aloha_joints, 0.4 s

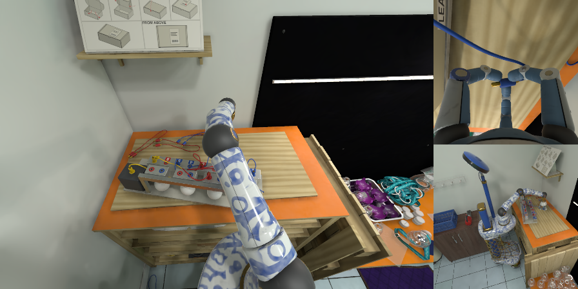R joints -28 60 -43 65 41 67 3, 658 76 930, 3 2 -100, 96 -29 3, 15, tips 0 -15 131, 12 6 130, -14 9 132. Torso joints 571. Base. Head -3 46. Camera 21 147 1597, 70 -3 -72, -5 -100 0
[-0.488, 1.054, -0.746, 1.132, 0.712, 1.168, 0.048, 0.10, 0.000, -0.015, 0.131, 0.012, 0.006, 0.130, -0.014, 0.009, 0.132, 0.571, 0.000, 0.000, 0.000, -0.049, 0.798]

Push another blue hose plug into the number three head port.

[-0.441, 0.933, -0.693, 1.059, 0.580, 1.315, -0.492, 0.00, 0.000, -0.011, 0.128, 0.008, 0.005, 0.127, -0.006, 0.004, 0.127, 0.571, 0.000, 0.000, 0.000, -0.050, 0.798]
